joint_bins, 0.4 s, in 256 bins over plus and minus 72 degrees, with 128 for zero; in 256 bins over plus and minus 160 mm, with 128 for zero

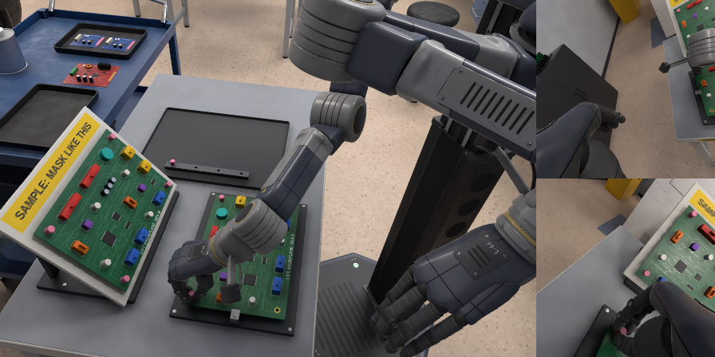R joints -49 53 16 29 -52 -68 78, 574 122 41, 5 -1 -100, 90 -43 5, 2, tips 14 37 124, 25 52 125, 5 56 126, -10 43 56, -22 41 51. L joints -10 104 84 127 -72 -102 -114, 328 383 308, 0 0 -100, -100 0 0, 96, tips 15 12 123, 21 -106 124, 4 -106 125, -13 -107 122, -28 -104 102. Torso joints 709. Base. Camera 596 540 751, -26 -66 -70, -94 33 4

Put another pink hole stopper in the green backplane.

128 128 129 132 130 125 124 36 129 121 128 128 136 128 128 134 128 128 127 129 127 127 128 128 128 128 128 128 128 128 255 128 128 128 128 128 128 128 128 128 128 128 128 128 128 128 128 128 128 128
